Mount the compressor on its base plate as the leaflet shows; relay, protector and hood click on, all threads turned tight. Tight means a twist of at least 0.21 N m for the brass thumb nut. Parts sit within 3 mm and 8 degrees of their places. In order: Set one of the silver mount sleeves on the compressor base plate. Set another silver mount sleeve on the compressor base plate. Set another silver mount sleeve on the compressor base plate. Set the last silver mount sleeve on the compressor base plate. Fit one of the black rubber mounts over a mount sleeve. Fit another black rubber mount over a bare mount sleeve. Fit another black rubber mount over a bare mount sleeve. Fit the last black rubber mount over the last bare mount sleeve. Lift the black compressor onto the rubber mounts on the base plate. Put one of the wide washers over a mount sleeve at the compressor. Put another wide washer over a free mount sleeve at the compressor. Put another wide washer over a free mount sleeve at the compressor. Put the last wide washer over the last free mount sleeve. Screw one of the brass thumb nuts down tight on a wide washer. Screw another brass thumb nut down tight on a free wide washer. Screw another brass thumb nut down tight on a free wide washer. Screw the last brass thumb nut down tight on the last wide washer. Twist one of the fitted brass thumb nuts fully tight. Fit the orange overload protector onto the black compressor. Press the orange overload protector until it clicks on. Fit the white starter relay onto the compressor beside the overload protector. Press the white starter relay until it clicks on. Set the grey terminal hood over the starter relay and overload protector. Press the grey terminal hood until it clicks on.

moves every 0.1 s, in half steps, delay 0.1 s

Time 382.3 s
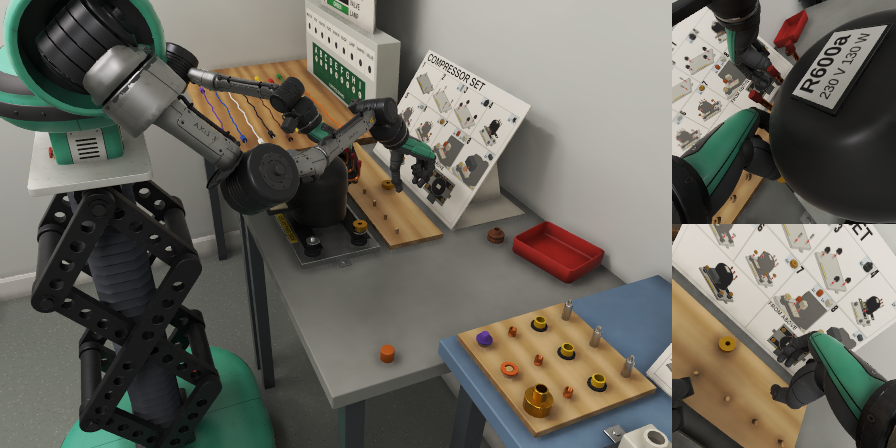C532 R540650524500600500586500551036t514521624i524572625m506573625r490540566l479539559e470602442 L498654536500600500400500509023t519468623i524430625m506430625r490460566l478461559e402604584

L497500546t496508501
L518500542t494504501
L535500527t493500500
L543500506t493495500
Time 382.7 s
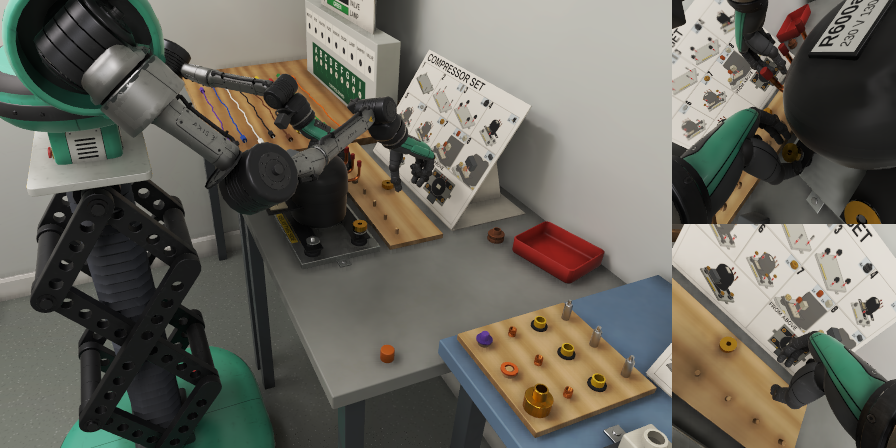C532 R540650525500600500586500551036t514521624i524572625m506573625r490540566l479539559e470602442 L496654543500600500400500509039t520484625i524430625m506430625r490460566l478461559e398602588

L538498482t496492499
L525498464t500490499
L503498456t504490499
L483498455t509493500
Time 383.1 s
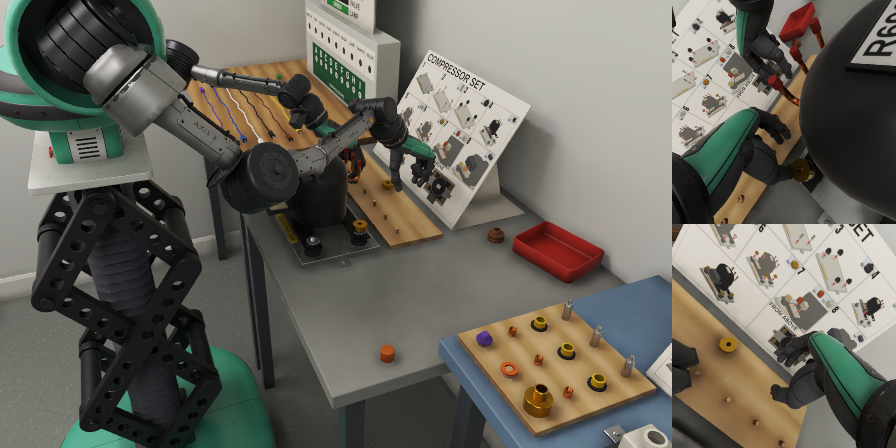C532 R540650525500600500586500551036t514521624i524572625m506573625r490540566l479539559e470602442 L503654541500600500400500509032t506477624i524430625m506430625r490460566l478461559e405603584

L461502470t510499501
L452504492t508505502
L458504518t505508502e466492527
L472504538t500510502
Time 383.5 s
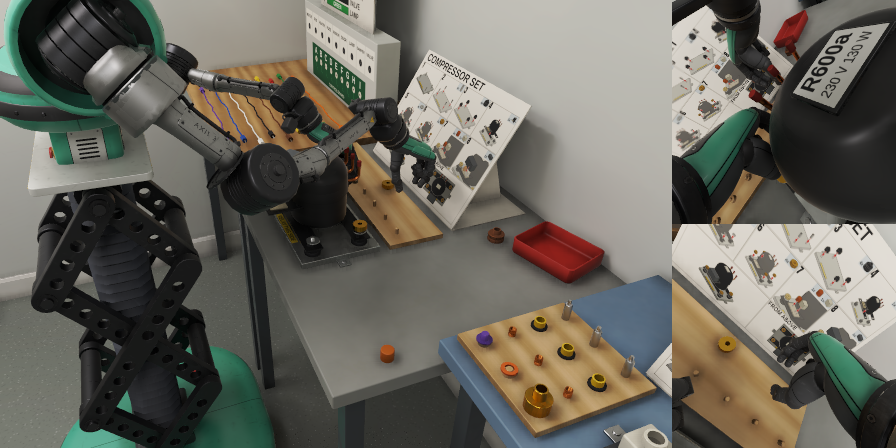C532 R540650524500600500586500551036t514521624i524572625m506573625r490540566l479539559e470602442 L498654536500600500400500509022t518467623i524430625m506430625r490460566l478461559e402604584

L496502546t497510501
L517502545t493508501
L536502529t491502500
L544500508t492496499
